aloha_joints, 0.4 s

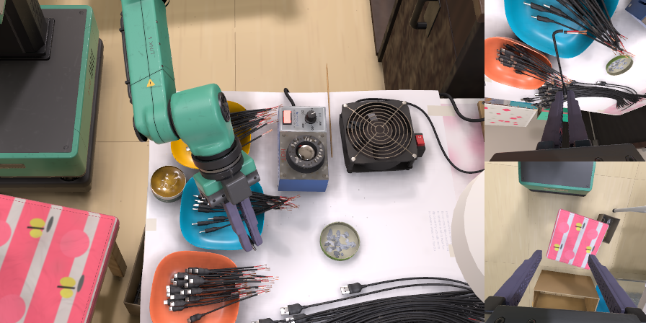R joints 115 6 -87 85 114 -97 82, 420 72 124, 0 0 -100, 0 100 0, 80. L joints -35 128 16 68 110 -50 30, 570 577 115, 49 29 -82, -52 86 0, 7. Torso joints 327. Camera 925 549 1100, -44 1 -90, 1 100 1
[-0.608, 2.228, 0.287, 1.184, 1.928, -0.874, 0.528, 0.08, 2.006, 0.101, -1.515, 1.491, 1.998, -1.698, 1.430, 1.00, 0.327]

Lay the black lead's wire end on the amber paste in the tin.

[-0.504, 2.143, 0.361, 1.322, 2.068, -1.013, 0.329, 0.09, 2.005, 0.101, -1.515, 1.492, 1.997, -1.696, 1.430, 1.00, 0.327]
